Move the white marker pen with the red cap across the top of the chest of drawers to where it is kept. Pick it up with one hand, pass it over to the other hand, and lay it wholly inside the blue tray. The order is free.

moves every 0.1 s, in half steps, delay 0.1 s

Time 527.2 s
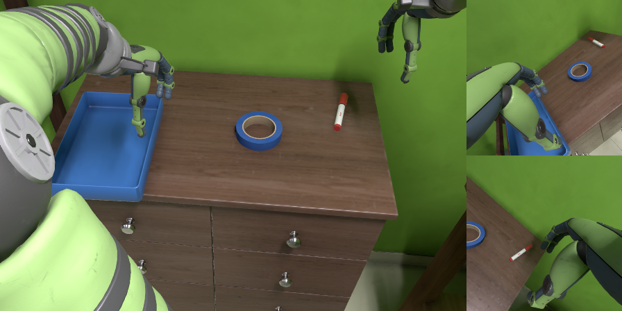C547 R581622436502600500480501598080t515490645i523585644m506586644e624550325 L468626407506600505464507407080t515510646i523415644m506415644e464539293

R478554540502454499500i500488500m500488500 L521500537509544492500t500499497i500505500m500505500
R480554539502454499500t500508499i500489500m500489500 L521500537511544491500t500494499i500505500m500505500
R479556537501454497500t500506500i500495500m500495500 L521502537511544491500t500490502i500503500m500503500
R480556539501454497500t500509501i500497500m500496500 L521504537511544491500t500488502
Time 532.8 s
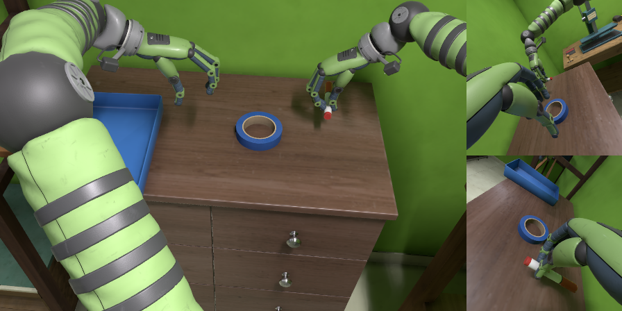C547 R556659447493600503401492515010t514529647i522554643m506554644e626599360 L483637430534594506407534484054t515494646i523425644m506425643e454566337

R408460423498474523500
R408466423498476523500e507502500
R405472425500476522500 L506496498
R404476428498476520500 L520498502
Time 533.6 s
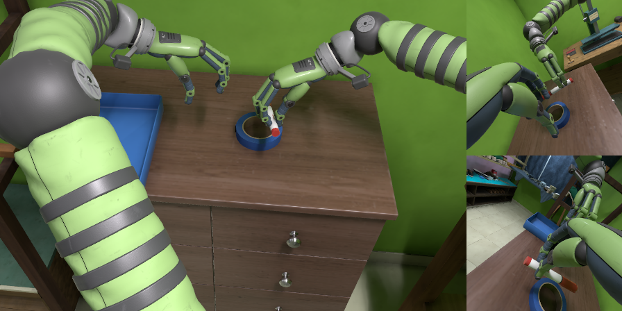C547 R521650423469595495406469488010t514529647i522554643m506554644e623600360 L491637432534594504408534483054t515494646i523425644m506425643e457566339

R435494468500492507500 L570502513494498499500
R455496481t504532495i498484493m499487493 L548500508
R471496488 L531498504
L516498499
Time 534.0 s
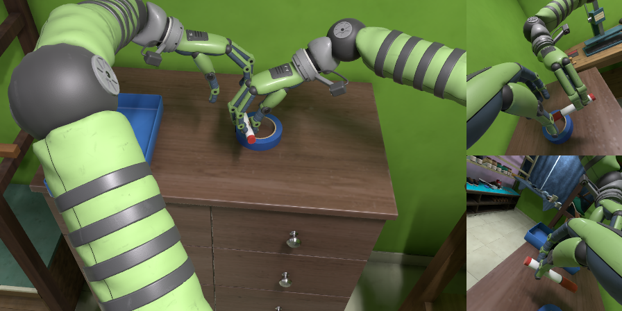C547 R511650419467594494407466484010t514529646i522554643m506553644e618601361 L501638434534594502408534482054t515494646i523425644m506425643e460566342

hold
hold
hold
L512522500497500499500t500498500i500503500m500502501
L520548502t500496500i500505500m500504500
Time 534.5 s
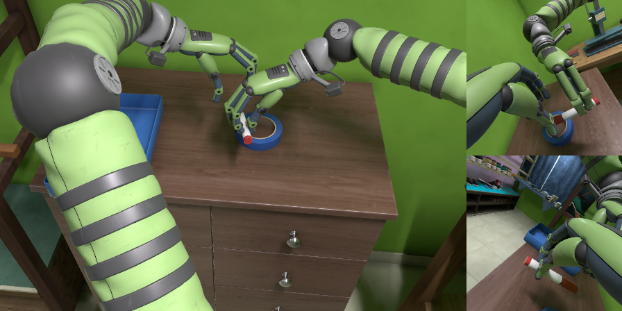C547 R510650419466594494407466484010t514529646i522554643m506553644e617601361 L502638434535594502408534482054t515494646i523425644m506425643e460566342

L527566502496502500500t500496500i500505500m500505500
L524562501t500495500i500505500m500505500
L519544497t500495500i500505500m500505500
L512526497t500495500i500505500m500505500
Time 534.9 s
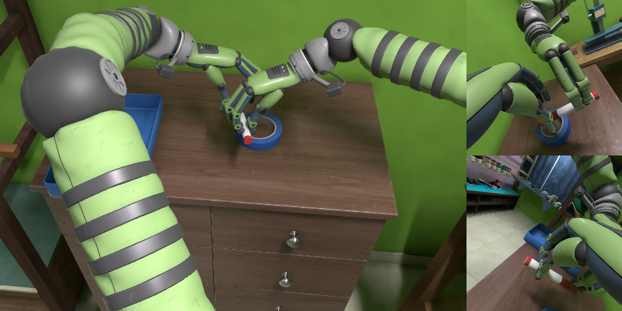C547 R510650419466594494407466484010t514529646i522554643m506553644e617601361 L506649435535594499408534482042t515488646i523432644m506430644e460571346

L508510497500500500500t500495500i500505500m500505500
Lt499495500i500505500m500505500
Lt499495500i500505500m500505500
Lt500495500i500505500m500505500
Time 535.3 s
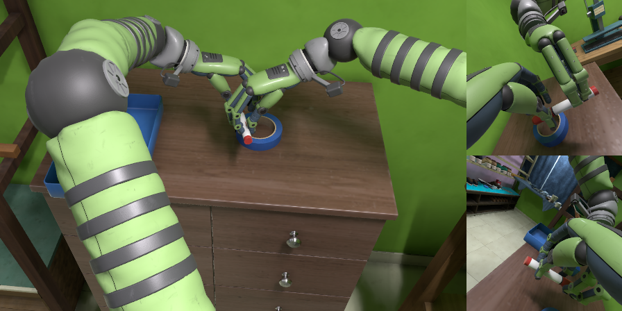C547 R510650419466594494407466484010t514529646i522554643m506553644e618601361 L507651435535594499408534482029t515481647i523438644m506437644e460571347

Lt500495500i500505500m500505500
Lt500495500i500505500m500505500
Lt500501500i500505500m500505500
Li500505500m500505500
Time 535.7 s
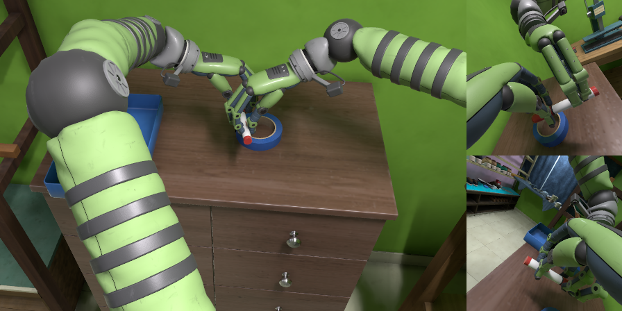C547 R510650419466594494407466485010t514529646i522554643m506553643e618601361 L507651435535594499408534482018t515477647i524444644m506443644e460571347

Li499500500m500505500
Lm500505500
Lt500499500i500502499m500500499
Lt501486501i499510497m500503498
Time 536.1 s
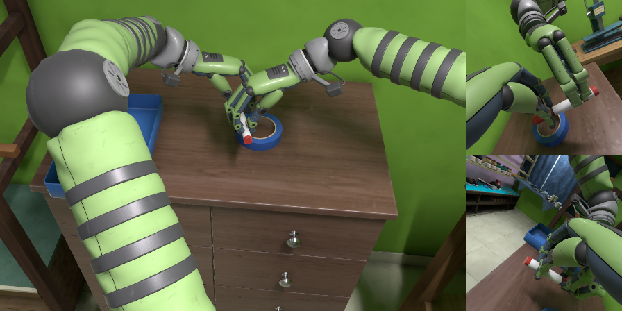C547 R510650419466594494407466484010t514529646i522554643m506553644e618601361 L507651435535594499408534482019t515480647i523445644m506447644e460571347

Lt501474499i498516493m500506496
Rt502524498i499488495m500490496 Lt502465497i496519491m500510495
R502496496t501508500i500496499m500497499
R503492498t500499500i500501500m500501500 Li496519491m499511495
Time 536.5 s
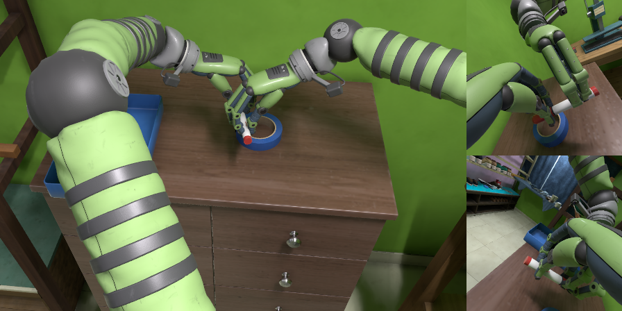C547 R510650419466594494407466485010t514528646i522554643m506553644e618601361 L507651435535594499408534482013t514475647i523448643m506447643e460571347

R508486497t500499500i499501500m500501500
R513476499t500499500i499502500m500502500 L499498498
R526462500t500498500i500502500m500503500 L485498495
R542450502t500493500i501507500m500507500 L467498493
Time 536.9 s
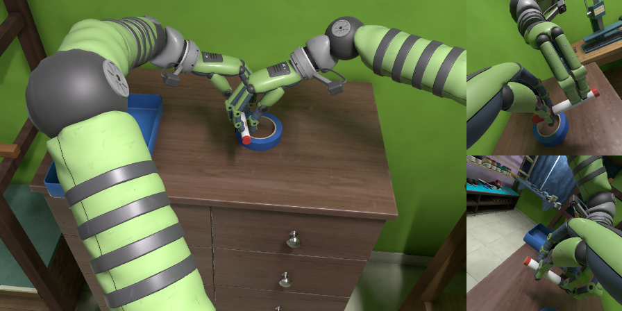C547 R511647419466594494407466484014t514527646i522556644m506555644e619599360 L506651435535594499408534482013t513475647i523448643m506446644e460571347

R570442503t500487500i501513500m500512500 L440498491500496504500
R595444501t500483500i501517501m500516500 L416498492499492510500
R611456496i500511500 L394500494499488517500
R609472492i500505500 L381504495497486521500
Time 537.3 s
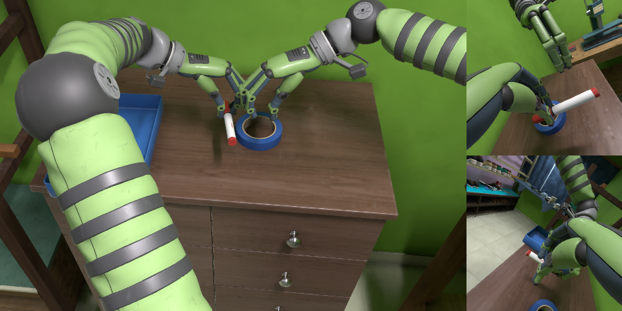C547 R524638420466594494407466485043t514513647i523571644m506570644e629594358 L495651434532595500407531479013t513475647i523448643m506446644e457571344

R592486489 L373510498499484524500t505468496
R572494487 L373514502497484525500e491504496
R549496488 L373518505497482525500e492508503
R532496491 L374520507497482525500
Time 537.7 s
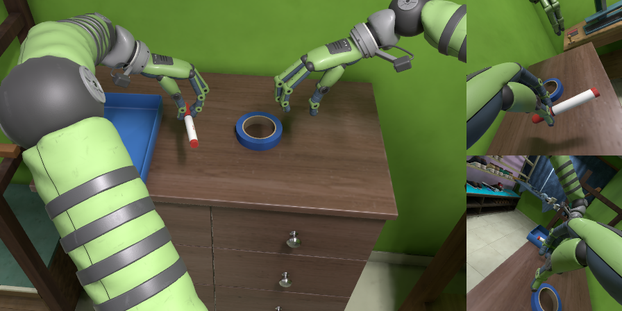C547 R539636418466594494407466485050t514508646i523573644m506573644e640591354 L472654434518598501406518470012t514475646i523448644m506446644e454571342

L375526508499482524500
R508498497 L375532508500482526500
R502498496 L381542510497484525500
L388550510497484525500
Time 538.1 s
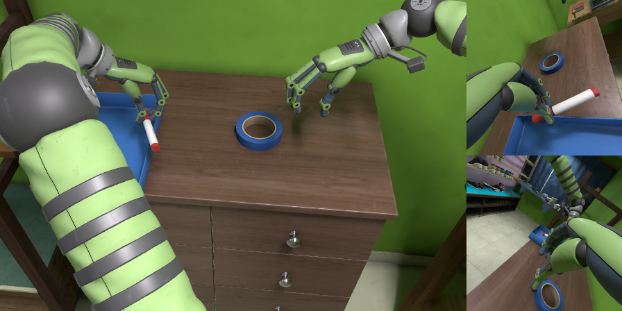C547 R542636418466594494407466484050t514508646i523573644m506573644e642591354 L450659436503600501409504460012t514475646i523448644m506446644e451575344

L408562509497488518500
L429568507500492512500
L454566503502496506500
L477558501
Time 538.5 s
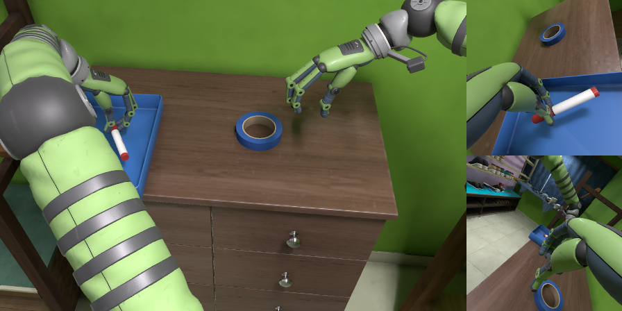C547 R542636418466594494407466484050t514508646i523573644m506573644e642591354 L433670437494600499412494454012t514475646i523448644m506446644e448583348

L494540499t505469497i496520490
L501526497
L503512498
hold
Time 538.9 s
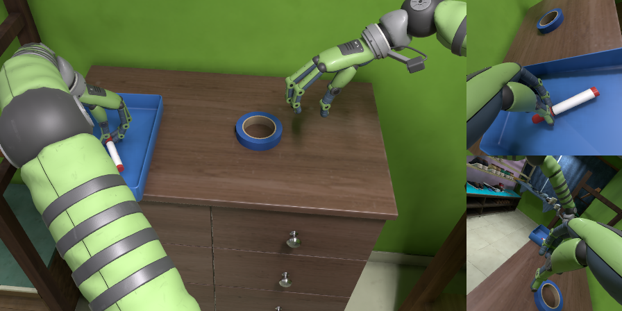C547 R542636418466594494407466484050t514508646i523573644m506573644e642590354 L431678438493600500412493453012t515475646i523448644m506446644e447586349

hold
hold
L502494496t503477499i497515493m500509496
L502490496t501492500i499505498m500503499
L502482496t500501500i500499500m500499500
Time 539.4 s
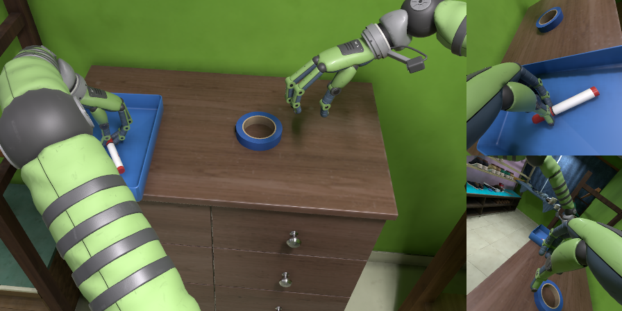C547 R541636418466594494407466484050t514508646i523573644m506573644e642591354 L431678438493600500412493453013t514475646i523448644m506446644e447586348

L503474498t500501500i500499500
L504456495t500502500i500498500m500498500
L505436492t500502500m500498500
L506410484t500506500i500493500m500493500
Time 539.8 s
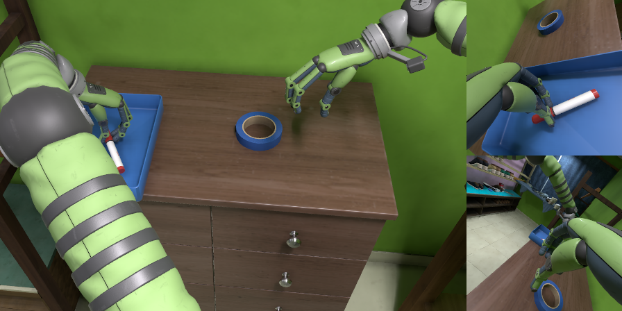C547 R541636418466594494407466484050t514508646i523573644m506573644e642591354 L431673437493600500412493453017t514477646i523446644m506444644e448583347

L511392476t500511500i500487500m500488500
L515382467t501515500i500483500m500484500
L519386459t501514499i500484500m500485500e524434459
L518406458t500508499
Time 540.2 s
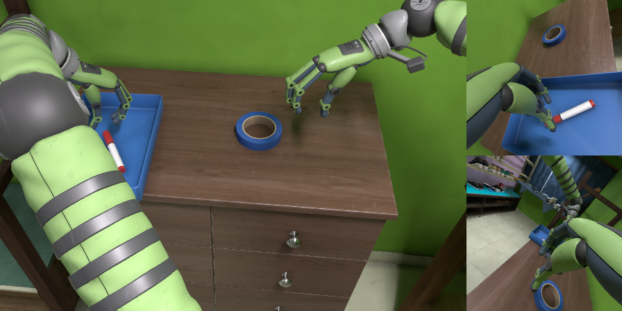C547 R542636418466594494407466484050t514508646i523573644m506573644e642591354 L433655434493600500412493453044t515490647i523431644m506430644e450572340

L516430461t500503499
L513458475
hold
L504494495
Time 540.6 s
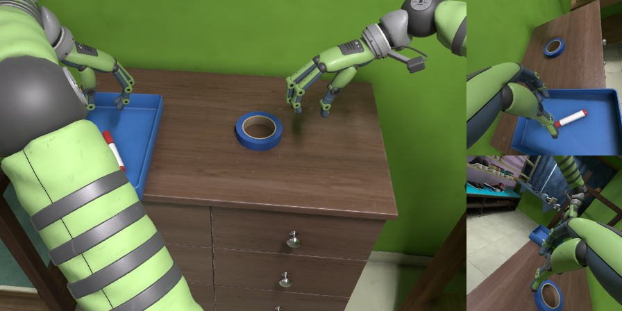C547 R542636418466594494407466484050t514508646i523573644m506573644e642591354 L435644428493600500412493453056t515495646i523423644m506423644e452565335

hold
hold
hold
hold
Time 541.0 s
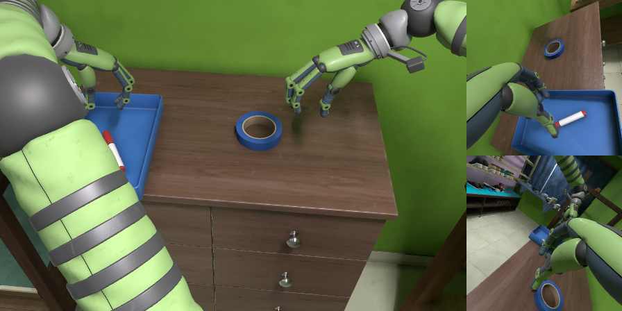C547 R541636418466594494407466484050t514508646i523573644m506573644e642591354 L435644428493600500412493453056t515494646i523423644m506423644e452565335

hold
hold
hold
hold
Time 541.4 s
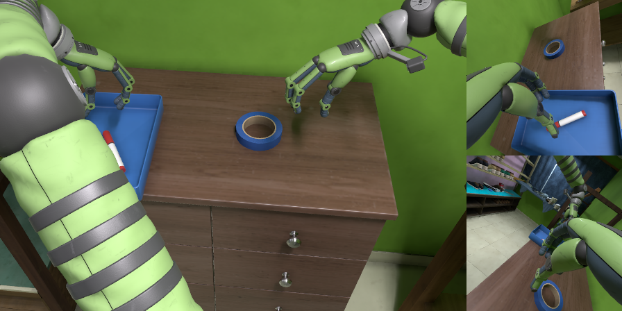C547 R541636418466594494407466484050t514508646i523573644m506573644e642591354 L435644428493600500412493453056t515494646i523423644m506423644e452565335

done
